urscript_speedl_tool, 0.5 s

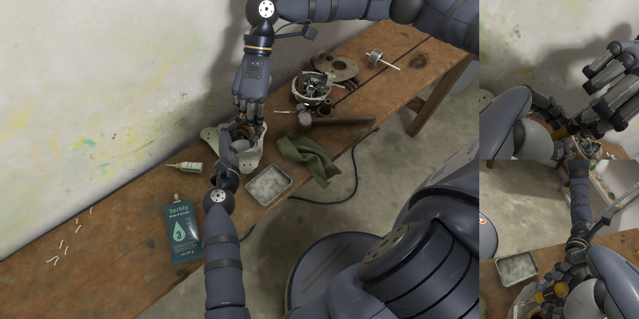R 25 591 496, 0 100 -1, -22 -1 -98, 33, tips 15 23 124, 24 71 125, 6 71 125, -10 40 66, -22 39 60. L 19 634 490, 77 8 64, 64 0 -77, 14, tips 15 -32 124, 24 -61 125, 7 -61 125, -10 -43 56, -22 -41 51. Base. Camera 783, -3 85 53, 100 3 0

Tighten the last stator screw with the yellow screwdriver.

speedl(in_tool([0.000, 0.007, 0.000, 0.00, -0.01, -0.13]), a=5) # right
rq_move(167) # right
set_thumb([0.000, 0.000, 0.000]) # right
set_index([0.000, 0.000, 0.000]) # right
set_middle([0.000, 0.000, 0.000]) # right
set_ring([0.000, 0.000, 0.000]) # right
set_little([0.000, 0.000, 0.000]) # right
speedl(in_tool([0.000, 0.000, 0.000, 0.00, 0.00, 0.00]), a=5) # left
rq_move(254) # left
set_thumb([0.000, 0.000, 0.000]) # left
set_index([0.000, 0.000, 0.000]) # left
set_middle([0.000, 0.000, 0.000]) # left
set_ring([0.000, 0.000, 0.000]) # left
set_little([0.000, 0.000, 0.000]) # left
set_base([0.000, 0.000, 0.000])
